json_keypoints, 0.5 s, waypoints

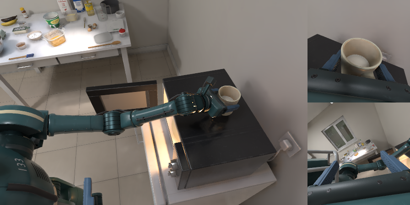R 290 -84 1500, -3 100 -7, 96 0 -29, 110. L 789 227 1205, 91 22 -36, 24 -97 1, 78. Camera 443 -178 1780, 9 61 -78, 98 -19 -4
{"right": {"points": [293.2, -203.2, 1508.1, 228.1, -83.8, 1519.0, 352.3, -83.3, 1480.8]}, "left": {"points": [680.3, 200.3, 1248.2, 801.0, 179.3, 1206.0, 777.6, 274.1, 1204.9]}}

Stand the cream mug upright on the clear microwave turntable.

{"right": {"points": [292.7, -203.1, 1508.1, 227.5, -83.7, 1519.0, 351.8, -83.2, 1480.8]}, "left": {"points": [566.3, 208.7, 1252.0, 685.9, 192.5, 1210.2, 664.8, 277.9, 1209.3]}}
